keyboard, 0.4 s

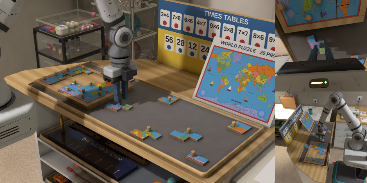R -59 626 1236, 0 100 0, 72 0 70, 22. Base. Camera 667, 0 44 90, 100 0 0

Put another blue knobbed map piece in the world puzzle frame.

> f9 x16
